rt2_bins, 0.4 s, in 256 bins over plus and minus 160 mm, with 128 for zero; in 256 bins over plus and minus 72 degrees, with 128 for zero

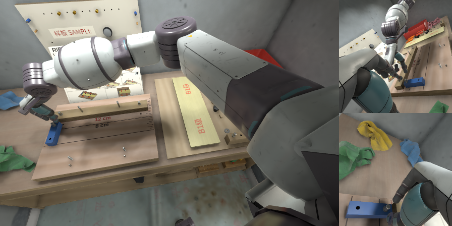R 706 264 121, -1 1 -100, 67 74 0, 12, tips 22 35 153, 23 80 155, 9 54 93. L 635 513 241, 9 -34 -94, -22 91 -35, 119, tips 21 14 152, 30 -130 154, 6 -130 154. Base. Head -27 54. Camera 141 -33 657, 53 -27 -81, -46 -89 0

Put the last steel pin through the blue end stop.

0 106 49 143 127 128 129 229 128 128 128 128 128 128 128 128 128 128 128 128 128 128 128 0 128 128 128 128 128 128 128 128 128 128 128 128 128 128
